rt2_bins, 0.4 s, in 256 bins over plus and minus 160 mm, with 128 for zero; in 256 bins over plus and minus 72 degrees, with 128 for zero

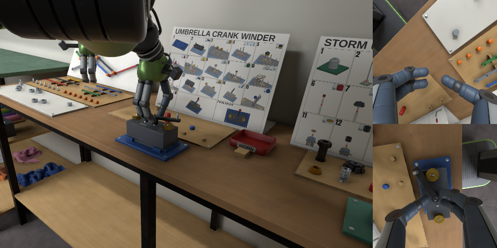R 407 -11 84, -2 -2 -100, -100 6 2, 20, tips 0 -19 145, 12 18 147, -12 18 147. L 463 311 106, -1 0 -100, 71 71 -1, 22, tips 0 20 130, 12 -19 131, -12 -19 130. Base. Camera -50 -405 302, 78 51 -37, 56 -83 5

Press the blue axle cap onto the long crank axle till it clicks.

0 129 128 132 128 128 128 215 128 128 128 128 128 128 128 128 128 145 62 116 129 127 122 211 128 128 128 128 128 128 128 128 128 128 128 128
